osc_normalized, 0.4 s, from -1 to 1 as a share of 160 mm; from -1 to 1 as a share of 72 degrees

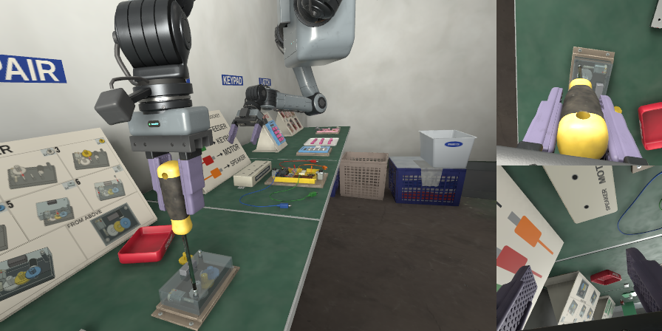R 292 50 160, 35 51 -79, -82 58 0, 94. L 393 701 189, -1 0 -100, 88 -48 -1, 36. Base. Camera 309 1042 320, -3 -97 -25, -100 5 -7

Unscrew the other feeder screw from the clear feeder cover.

[0.000, 0.000, 0.000, 0.000, 0.000, 0.000, -1.00, 0.000, 0.000, 0.001, 0.002, -0.003, 0.686, 1.00, 0.000, 0.000, 0.000]
